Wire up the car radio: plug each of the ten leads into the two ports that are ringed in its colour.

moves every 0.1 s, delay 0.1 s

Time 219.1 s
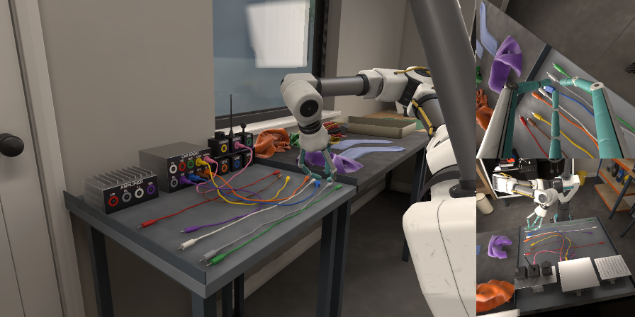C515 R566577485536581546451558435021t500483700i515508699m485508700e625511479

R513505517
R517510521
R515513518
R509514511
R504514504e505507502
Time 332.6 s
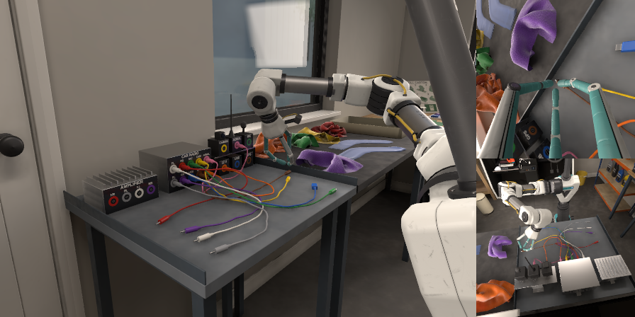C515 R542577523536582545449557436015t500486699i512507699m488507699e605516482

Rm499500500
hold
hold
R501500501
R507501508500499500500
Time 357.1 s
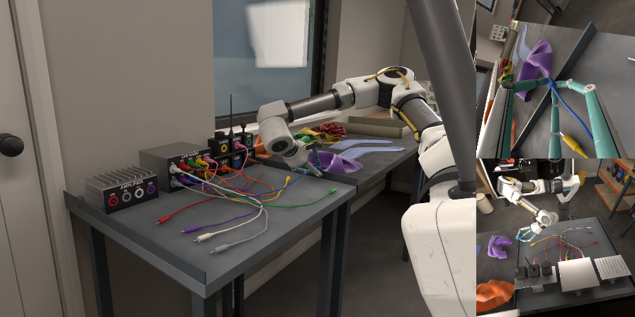C515 R566583515556553564466585460009t500477700i504501699m495502699e609511480

R500501499506500495500t500507498e481496496
R500500498505500496500
R500497498504500496500e486494495
R499495498503500496500
hold
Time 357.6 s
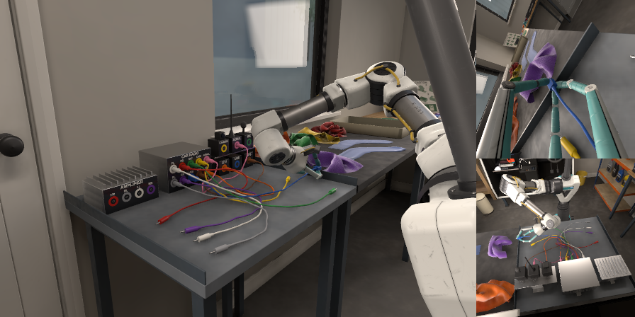C515 R567582515560543568472590467008t500479699i504503699m495503699e601508477

R500496498
R501498498501499500500
hold
hold
hold
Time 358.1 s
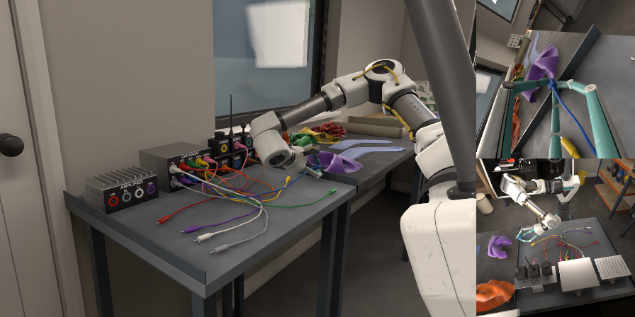C515 R567581515560541569474591469008t500479699i504503699m495503699e600507477

R499493498500493500500
R497488498500485500500e515489495
R494484499501479500500
R489483500501477500500e527493498
R483487503501476499500e529507506
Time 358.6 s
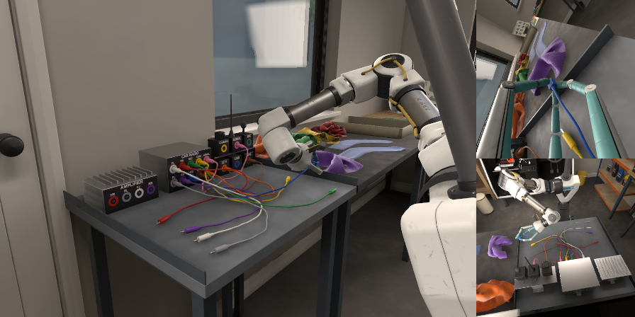C515 R564577516544540580481592465008t500479699i504503699m495503699e607503475

R479489505501476499500e530518511
R477490506501477500500e531525514
R475492507501477500500e531528514
R474494507502477500500e531531514
R474496507502476500500e532533512
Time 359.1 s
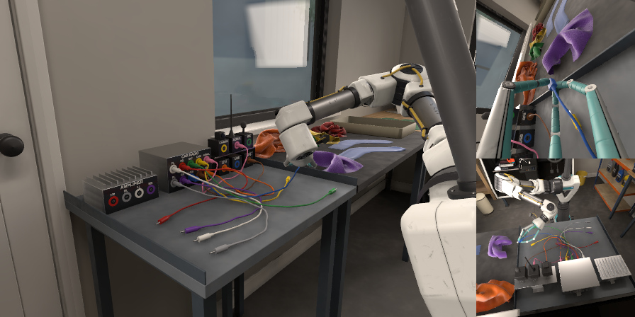C515 R551574520514539591495592461008t500479699i504503699m495503699e620512480

R474498507502476500500e534533510
R474499508501476500500e535532507
R474501508501476501500e536533505
R474502508501477501500e535535504
R475504508502476501500e536534501
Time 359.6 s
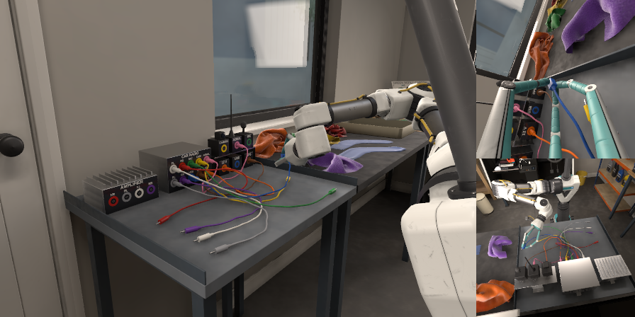C515 R539574523485538591507592462008t500479699i504503699m495503699e631522482

R474505508502476501500
R474506508502476501500
R475507507501476501500
R475509507501476501500
R476511507501476501500
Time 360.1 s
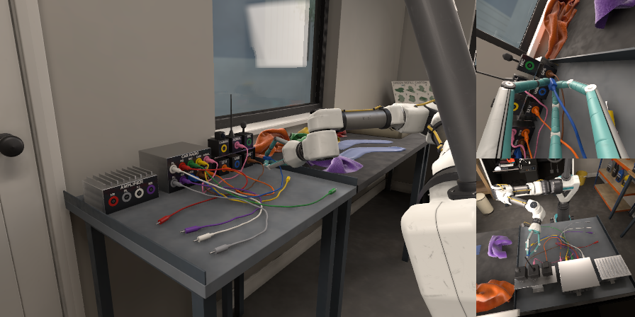C515 R525577526454536581518593469008t500479699i504503699m495503699e645534482

R476512506501476501500e523525494
R478512505501478501500
R477511503500484501500
R476511499500490501500
R481508497
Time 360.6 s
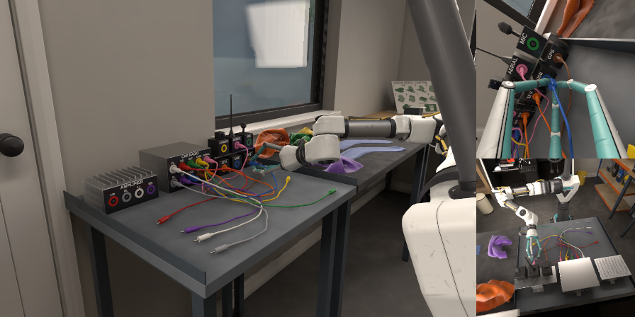C515 R514583528431535564526594476008t500480699i504503699m495503699e653542480

hold
hold
R500498499m506497498
hold
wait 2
R500498499
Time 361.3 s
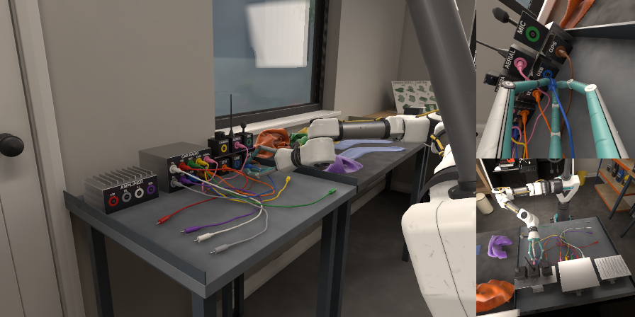C515 R510584528430535562526594477008t500480699i504503699m495503699e649541482

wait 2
R495498505500498500500
R489498511500496500500
R487499513
R489499509
R493498505
R495498503
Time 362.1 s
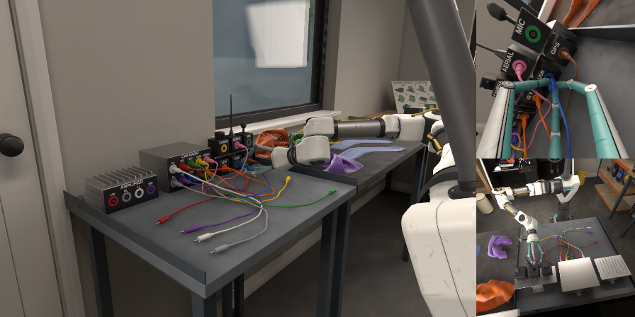C515 R506584532428535560527594477008t500480699i504503699m495503699e647541483

R496499503
R496499502
hold
hold
hold
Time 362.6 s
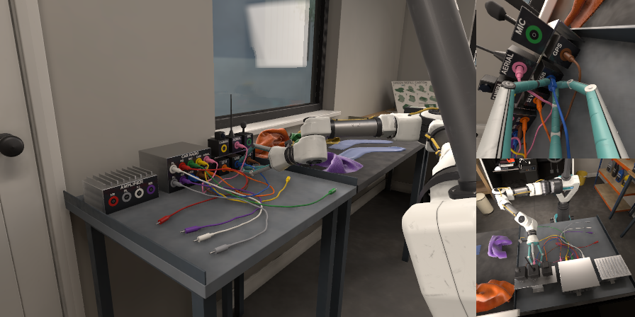C515 R504584533427535559527594478007t500480699i504503699m495503699e645540483

hold
R499500500t500505499i494496497m507496497
R499501500i493495497m508496497
hold
R498501501
R498500501
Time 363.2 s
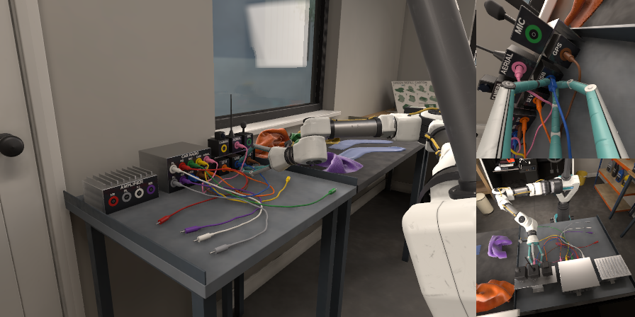C515 R504585533427535559526594478007t500480699i504503699m495503699e645540483

hold
hold
Rt500507498i490494496m510494496
R498500501t500513496i484491492m516491492
Rt500515496i481489491m519489491
R497500502t500515496e494495501
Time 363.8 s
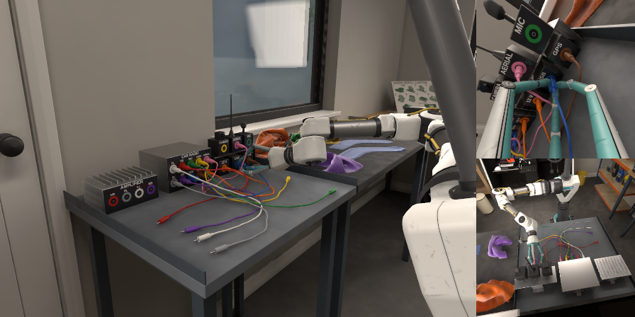C515 R504585533427534559526594478006t500481698i504503698m496503699e644540483

Rm519489491e496496501
hold
hold
hold
R499499500
R500499499
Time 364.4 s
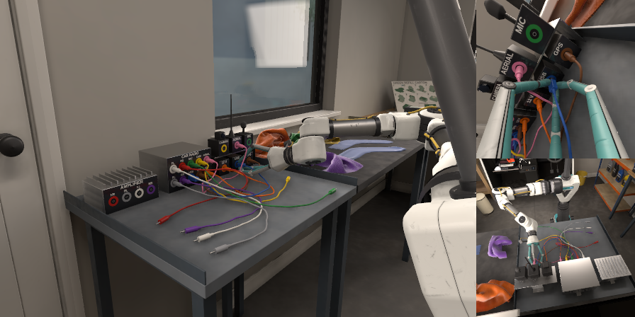C515 R504584533427534559526594478005t500482698i503503698m496503699e644539483

hold
hold
hold
R500499499
R501499498
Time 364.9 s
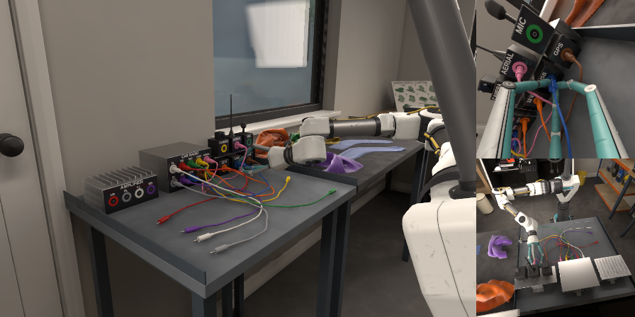C515 R504584533427534559526594478005t500482698i503503698m496503699e644539483

R503499496
R505499494
R506499493
R506498493
R504498495
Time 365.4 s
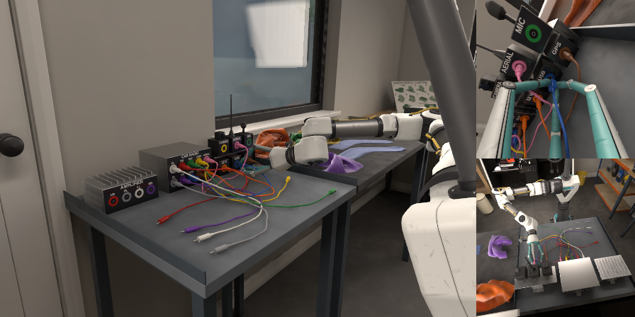C515 R505584532428535559527594477005t500482698i504503698m496503699e646540483

hold
hold
hold
R498498501500496500500t500511497i485491493m516491493
R496497505500494500500t500509497i487492494m513492494
R496496506t500507498i489493495m511493495
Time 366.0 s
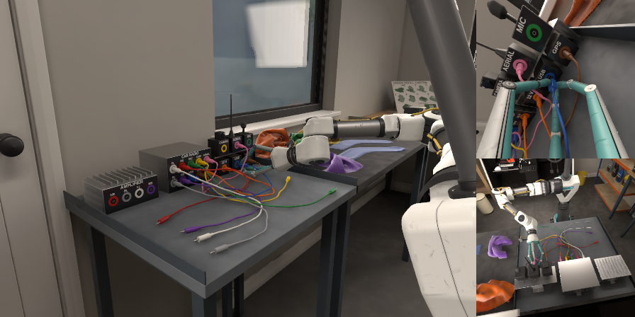C515 R505584532426535557528594478006t500482698i504503699m496503699e647540482

R496496505500497500500t500506498i491494496m510494496
R496498503t500506499i492495497m509495497
R497499502t500505499m508496497
R498499501i493496497
Rm507496497
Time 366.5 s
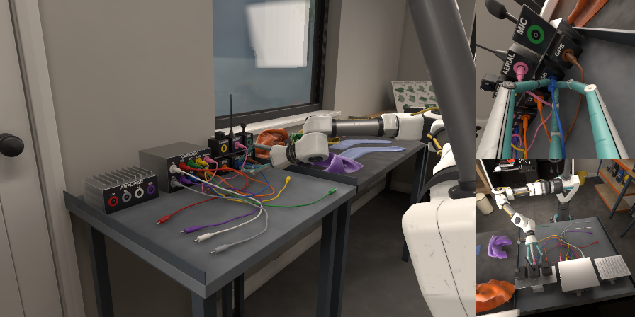C515 R504584533424535555528594479006t500481699i504503699m495503699e647540482

hold
Rt500504499i494496497
hold
Rt500505499i493496497
R499501500i492495497m508495497
R499503500
R499503501
